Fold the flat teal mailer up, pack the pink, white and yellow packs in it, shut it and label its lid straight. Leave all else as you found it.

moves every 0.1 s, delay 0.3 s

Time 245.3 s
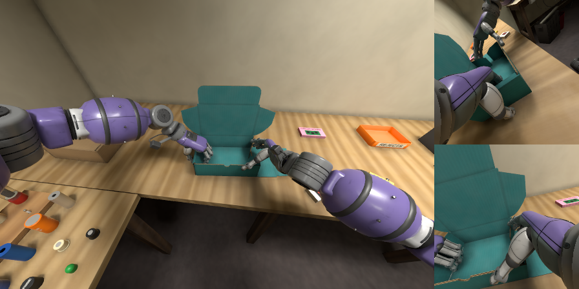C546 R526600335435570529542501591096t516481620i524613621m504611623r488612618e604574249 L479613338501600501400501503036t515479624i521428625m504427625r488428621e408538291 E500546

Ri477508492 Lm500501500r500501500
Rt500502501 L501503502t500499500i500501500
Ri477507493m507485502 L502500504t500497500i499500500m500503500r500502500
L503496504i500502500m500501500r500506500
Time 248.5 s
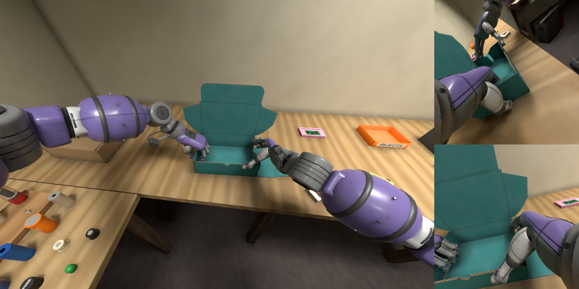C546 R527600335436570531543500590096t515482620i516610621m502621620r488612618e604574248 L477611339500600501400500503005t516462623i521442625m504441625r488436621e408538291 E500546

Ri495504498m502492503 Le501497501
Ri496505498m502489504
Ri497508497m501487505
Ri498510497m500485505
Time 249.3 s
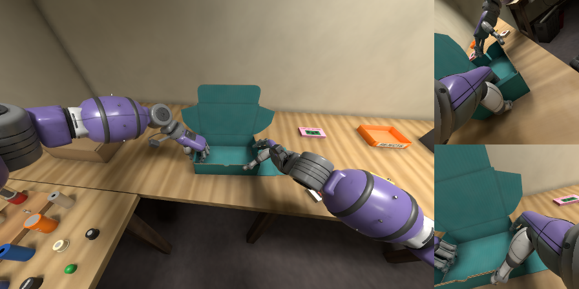C546 R527601335435570529544502590096t515482620i511601623m508626618r488612618e604574248 L477613339500600501400500503005t516463623i521443625m504442625r488436621e408538291 E500546

Rt501501501i502515495m499476507
Rt501502501i502514495m499474507 L500502501t500496499i500503500m500501500
Ri501512494m499472506 L499503501500501500500t500501500i500499500m500499500
Rt501503501i502511494 L499504501t500501500r500499500
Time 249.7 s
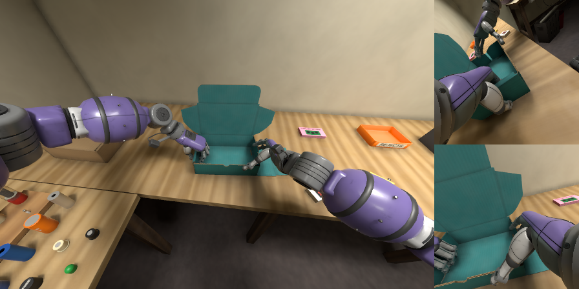C546 R527600335436570530544502590096t515481619i514606622m506624619r488612618e604574248 L477613339500600501400500503005t516463623i521443625m504442625r488436621e408538291 E500546

Ri502514493m502473504 L498504501t500501500i500497500m500498500r500498500
Rm503473503 L498503502505500500500t500501500r500499500
Rt500503501 L498503503512500498500m500498500r500501500
Rm504476502 L498503505517500497500i500497501r500503500
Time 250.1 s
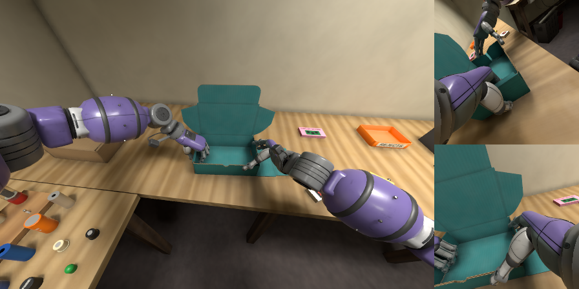C546 R527601335436571530543502590096t515481620i522609622m502615621r488612618e604574248 L477613339501600501400501504008t516465624i521443624m504441625r488435621e408538291 E500546

Ri497515492 L498503507519500497500i500497501r500504500
L498504508520500497500i500497501
Ri492513493m504484501 L498504509520501497500i500497501r500502500e488501491
Ri491507496m503492500 L498505508519501497500e490502492
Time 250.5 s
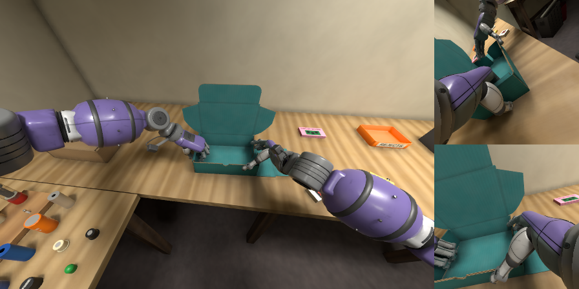C546 R527601335435571529543503590096t516483620i525609622m501609622r488612619e604574248 L477613340503599515400503504010t516465624i521442624m504439625r488436621e404538289 E500546

Rt499500500i493505497m502497501 L498505509520501497500i500497501e491503492
Rt499499500i492501499m501502501 L498505507518501497500r500503499e493504493
Rt500498499i491498500m501506501 L497505506515501498500m500502500
Rm500509500 L497505506512500499500r500504499
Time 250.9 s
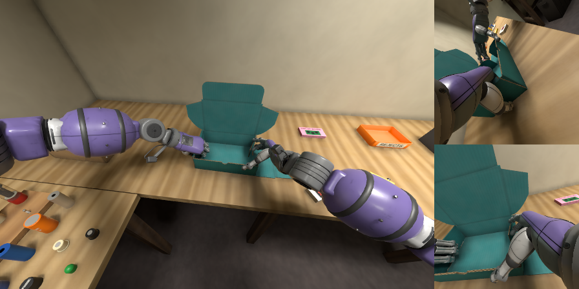C546 R527600334435570529542502591096t516484621i525621616m505589624r488612618e604574249 L477612345508591540400506506011t516465624i521440624m504438625r487437621e400538285 E500546

Ri493496501m500510500 L497505504510500499500
Ri495495502m499510499 L498504503m500502499r501504498
Ri500495503m499509499 L497505501503501500500e499503499
Ri504495503m499507499 Le499504499
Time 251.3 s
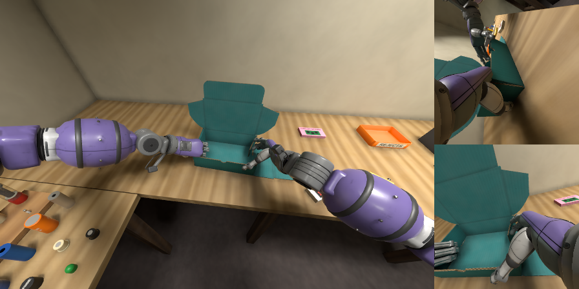C546 R527600335435570529543502590096t515482620i520622615m506594625r488612618e604574249 L477612347512580559401508509011t516465624i520440625m504439625r487437621e398539283 E500546

Ri504493504m500506499 L497505501t500499500r500502499e499504499
Ri503493504m500506499 Li500499501e501503500
Ri502494503m500505499 Li500499500
Lt500499499i500499500r500502500
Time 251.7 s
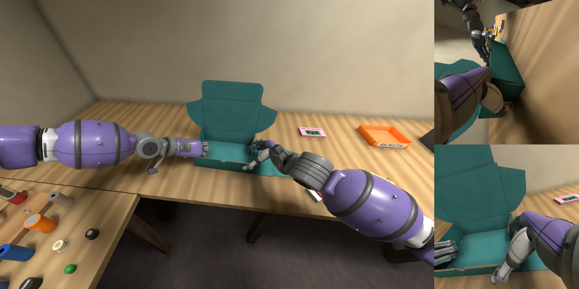C546 R527601334435570529543503590096t515482620i518617618m504605624r488612618e604574248 L478612348514577562401509510011t516466624i521439625m504440625r488439620e397538283 E500546

Lm500500499
Ri501499500
Rt500499500i501501499m500501499r500501499 Lm500499500
R500499501t500497498i501504497m500504498r500504498 Lt500498500i500500501
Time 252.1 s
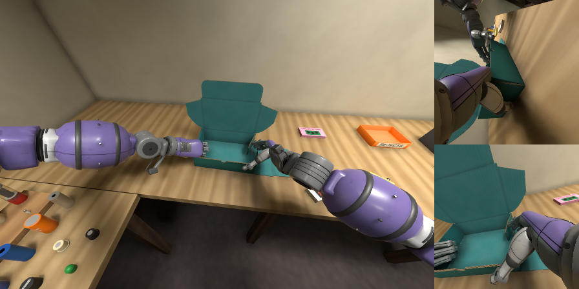C546 R527601335435570529543503590096t515482620i521610622m504611623r488612618e604574248 L478612348514577562401509510011t516466624i520439625m504440625r488439620e397539283 E500546

R500498501i500505497 Li501500500m500500501
R499497503501501499500i499504498r500502499
R498496506503503499500
R497496509505504498500
R496497509505504498500i500501500
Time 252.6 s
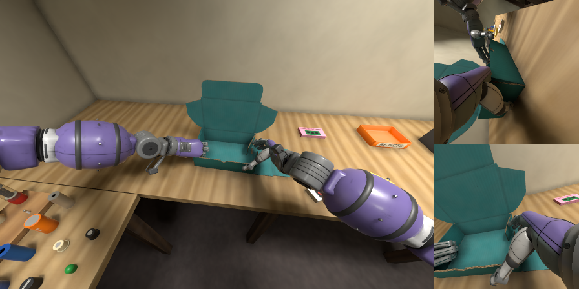C546 R527601335435570529543503590096t515480618i522612620m504615621r488616617e604574248 L478612348514577562401509510011t516466624i521440625m504439624r488439621e397539283 E500546

R496499507502505499500 Lr499501499
R496501504498506501500
R496503503497506501500 Li499500500
R496504502497505501500t501500500 Lt500497499r500501500
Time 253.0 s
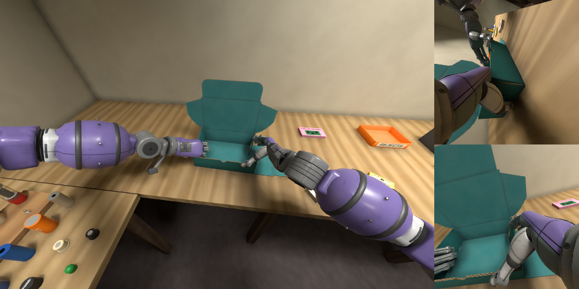C546 R526599338438570535547497588096t515479618i521615619m504616621r488616617e601577250 L478612348514577562401509510011t516466624i521440625m504439625r488439621e397539283 E500546

R497504501497505502500
R498503501497504502500i499498500 Lr501501500
hold
Rt503500501i497497501 Lt500496499
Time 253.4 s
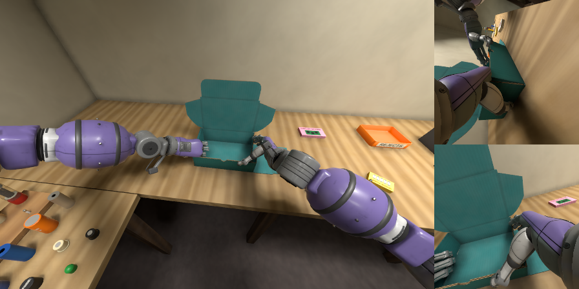C546 R525600339440570538554500584096t514479618i522616618m504616620r488616617e597580252 L477612348513577562401509510012t516466624i520440625m504439625r487439620e397538283 E500546

R499503501i496497502
Rt504500501i496496502 Lm500500499
Ri495496502
Rt504502500i495496501 Lm500501499e499502499
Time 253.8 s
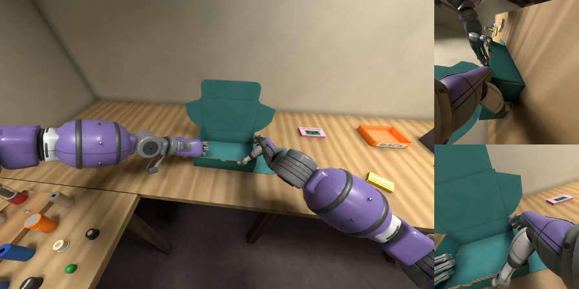C546 R525600339440570539556502583096t513478617i524617618m504616620r488616617e596581252 L477612348513578562401509509012t516466624i520440625m504439625r488439621e397538283 E500546

L497504501503503501500i501501500m500501500
R499505500t503503500i495496501 L497502502503507501500t499496498
R499505501499501500500t505502501 L496500502504509500500
R500505501 L497497502505508500500
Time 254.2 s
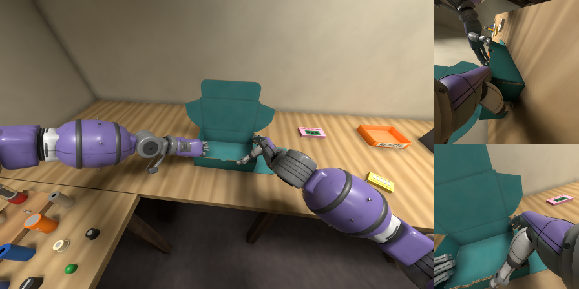C546 R524600339441570539557502582096t515477617i523616619m504616620r488616617e596582252 L477612348513578562401509509011t516466624i520440625m504439624r488439621e397538283 E500546

R501506501499501500500i495495502 L498495501505505499500t498495499
R500506501499502500500 L499494500505503499500r500499500
R498506501499505500500i494495502e493505504 L500495500t498494498i499502499
R496506502498507500500t501503501e489507506 L501497500503501499500t499494498
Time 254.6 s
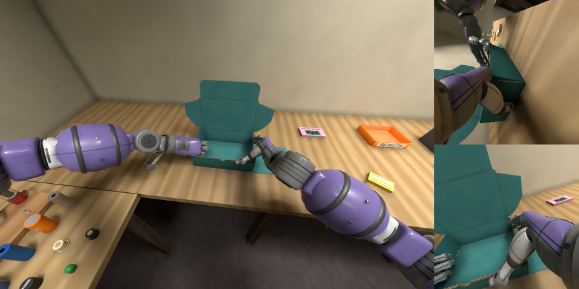C546 R524600339441570541557500582096t518478617i522616618m504616620r488616617e595582252 L477611349517576562402508518013t517467623i521439625m504439625r488440620e396546280 E500546

R495506503498508501500m500499500 Li499503499
R495506503497508501500 Lt499494499
R496506502497507501500t504503501
R497506502498506501500t505503501m500498500
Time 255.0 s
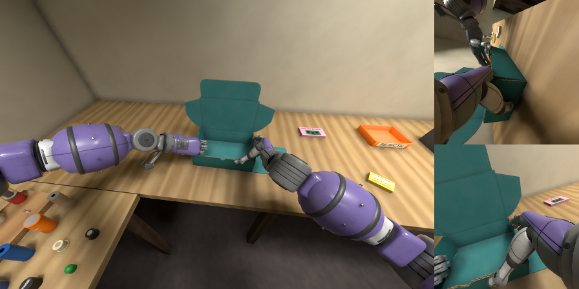C546 R524600340444570545561498579096t518478617i522616619m504616620r488616617e593584252 L477609349519574565402507520011t516466623i521439625m504439625r488439620e395547278 E500546

R497506502498504501500t505503501i493494502 Li500503499
L501500499
hold
Rm501498500 Li501503500
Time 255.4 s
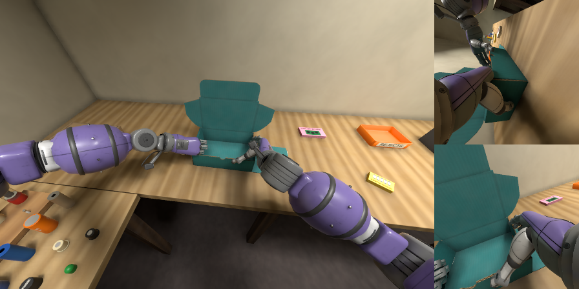C546 R523600340447570549567498574096t514479617i522616619m504617620r488616617e589586253 L477609350519573565402508520011t516466624i520440625m504439625r488439620e395548278 E500546

Lt498494498m500499500
R498506502 L499500500t498496497i501501499m500498500r500498500
R497506503t506503501i493493502 L497500501t498494497i500502499m500500501r500500501
R495505503i492493501m501498501 L496500502501502500500t498499498i500497499m500496500r500496501
R494505503 L496501501t498502500i500496500m500496500
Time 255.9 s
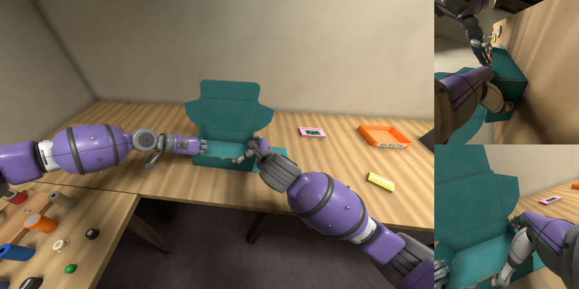C546 R522600340448570549567498574096t514479617i522616619m504616619r488616617e589587254 L477609350519573565402508520011t516466624i521440625m504439625r488439620e395548278 E500546

L498501502t498504500i500496500r500496500
Rm500501500 L500501505t498504501i500497500
Rt502501501i499499500m499501500r500497502 L501501508t499504501
Rt500504502i501500500m499500500r500496503 L501501511t501504501i500499500
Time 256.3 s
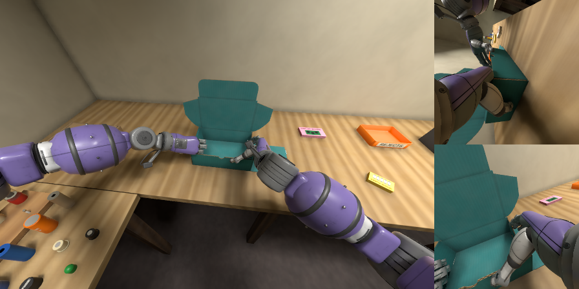C546 R521600341448570549568498574096t515480618i519614618m505614620r488616617e587587254 L475609351520573565403508521016t515467622i521436625m504436625r488435621e394549277 E500546

Rt499503502i502500500 L501501513t502502501
Rr500498501 L502500514i500501501
L502500513
Ri498498501r500499500 L501500511i500502500
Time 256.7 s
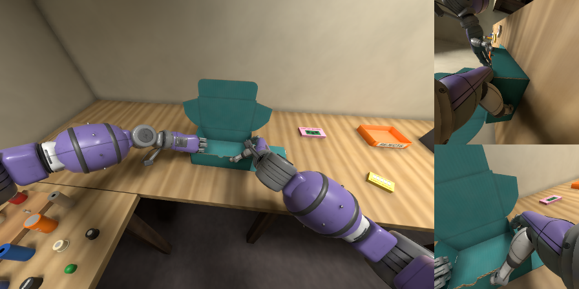C546 R521600341448570549568499573096t516481618i520615618m504615620r488613618e587588255 L476609353521573565403508522023t513471624i521432625m504434625r488433621e396550278 E500546

L501500507i500503499
Rt500501500
Ri498498501 L500501501
Rt500499500i498499501 Li499502500
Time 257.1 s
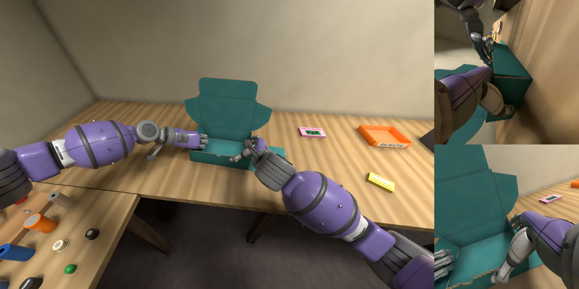C546 R521601341448570549569499573096t515482620i523616617m504614620r488611619e586588255 L476609358521573565403508522025t515473624i521432626m504434625r488433621e399552280 E500546

Rt500499500
hold
Rm500499501r500499501
Rt501499499m500501500r500505497 L498500501500503500500t501493499i500505499m500501500r500506500
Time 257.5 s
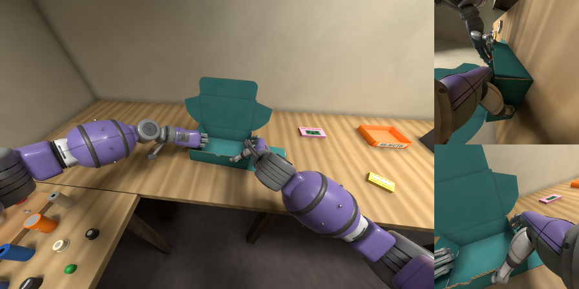C546 R521601341448570549569499573096t515482619i523617618m504614620r488611619e586588255 L477609359521573565403508522025t515473624i521433625m504434625r488433621e399552281 E500546

L496501501500507501500t502483495i500510497m500504499
L495501502500506500500t503471489i500518494m501508497
Rt500501501m500499501r500495503 L497501502t505462480i499523490m501511495
Rt500503501i498497501m500498501 L499500503500501500500t504468483i499518492
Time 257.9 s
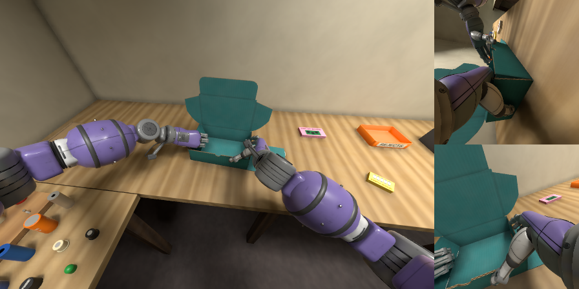C546 R521601341448570549569499573096t515480619i523617618m504614620r488613618e586588255 L476609359522573565403508524021t515471624i521434626m504435625r488437621e400554280 E500546

L500500502i500517493m500506498r500502500
L500501501t504471485r500503500
Rt500502501 L500503500t503473487i500516493
L500505500t502478490i498512495m500505498r500504498e501501500
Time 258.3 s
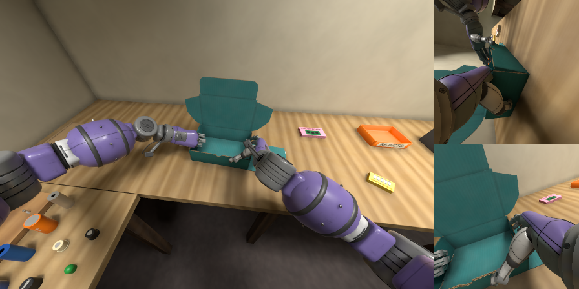C546 R521601341448570549569499573096t515480619i523617618m504614621r488611620e586588255 L475610360524573564404507528004t516461621i519443623m505442622r488439621e400555280 E500546

L500507500t501483493i498509497m500503499r500504499
Rt500501500 L499509500t500488496i499506498m500502500r500502499
Ri498498501 L499510500t500491497i500505499m500501500
Rt500499500 Lt500493498i500504499
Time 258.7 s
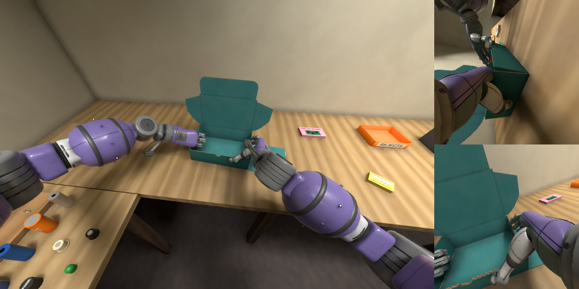C546 R521601341448570549569499573096t515482619i523616618m504613621r488609620e586588255 L475610360524573564404507528004t516461622i520443623m504442623r487442621e401554281 E500546

L499510501t501494498r500501500
Ri498498501 Lt501494499i501503499m500501500
Rt500499499m500502499r500506496
Lt502490497i500504499m500500501r501502499
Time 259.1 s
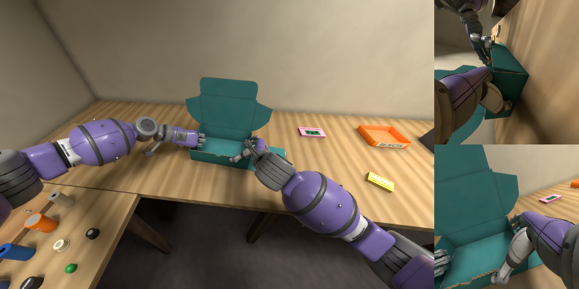C546 R521601341448570549568500573096t515482619i523617618m504613621r488609620e586588255 L475610360524573564404507528005t514462622i520443624m504442623r487442621e401554281 E500546

R499501501t500498499 Lt502491497
R499499501r500502499 Lm500501500r500501500
R500498503500498500500i497497502 Lt502493498
R501498506501496499500 Lt502494499i500503500
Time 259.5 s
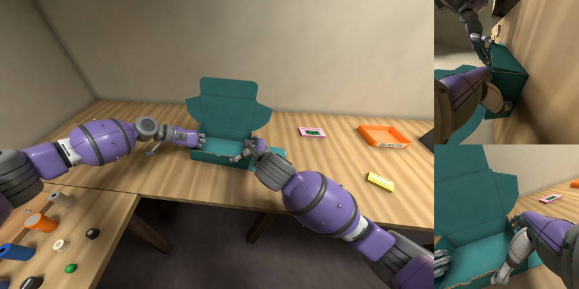C546 R521601341448570549569499573096t515480618i523617618m504615620r488614617e586588255 L475610360524574563404507528006t514463623i521443624m504441624r487442621e401554281 E500546

R502498508502495498500 Lt502495499
R502498509502494498500i499498501 Lt502496499i500502499m500501500
R500499507i500499500 Lt502498499i500501499m500499500
R498501505498498501500t501501500i501501499 Lt501500500i500499500
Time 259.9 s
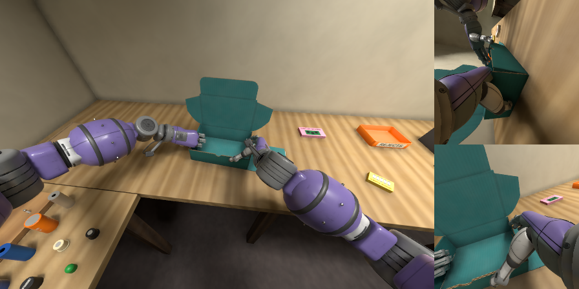C546 R521600342447570548567499575096t515479618i521615619m504615620r488616616e587587256 L475610360524574563404507528006t514463623i521443624m504441624r487442622e401554281 E500546

R496503504497501502500 Lm500499501
R496505504497502502500 Lt501496499i500501499
R496505503498503502500 Lt501495499i500503499m500501500
R497505502498503501500 L499508500
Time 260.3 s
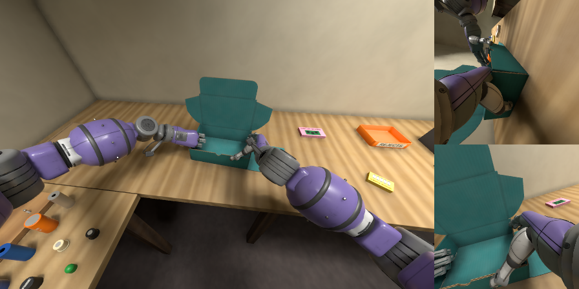C546 R521600344446570546562497578096t515478617i520613620m504615620r488616616e588586257 L475610360524574563404507528007t515464623i521442625m504441624r487442622e401554281 E500546

R498505502498502501500 Li500502500
R499505502t503500500i497499500 Lt501496499i500501500
Ri496498501 Lt501498499m500499500
Rt504500501 Lt501499500i500499500
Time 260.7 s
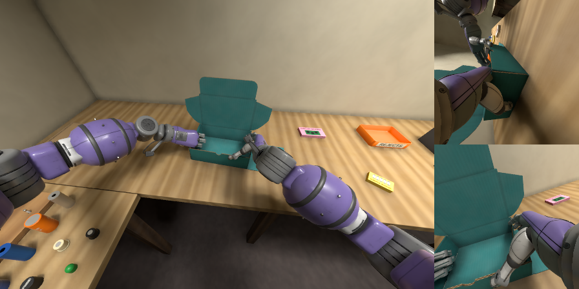C546 R519600345446570546565500576096t514479618i523616618m504615620r488616616e586587258 L475610361524574563404507528008t514464623i521442624m504441625r487442621e401554282 E500546

Rt502501500i495498501 Lt501499500
Lt500499500i500501500
Ri494498501 L500507500t500500499i500501500r500499500
Rt500501501 L500506500t500501500i500499500m500499500r500498500
